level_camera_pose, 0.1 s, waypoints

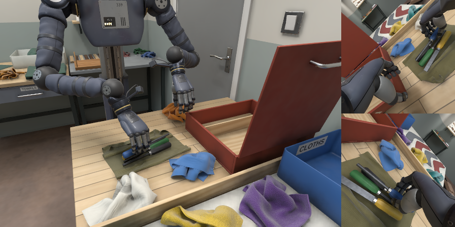R -105 452 611, 0 100 1, 75 1 -66, 17, tips 17 33 124, 22 65 125, 4 64 124, -13 62 122, -27 63 110. L 38 382 793, 0 100 0, -32 -1 95, 53, tips 15 -13 125, 21 -81 126, 4 -81 126, -13 -81 121, -28 -82 110. Base. Camera 1304, 0 46 89, 100 -1 0
R474613403500600501575501434017t500500500i500500500m500500500r500500500l500500500 L509595448500600500468499595053t500500500i500500500m500500500r500500500l500500500 B500500500

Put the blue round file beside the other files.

R474615403501600501574500433003t500531486i499480493m500492496r501495498 L509595448500600500466500594053t501501500l500501500 B500500501
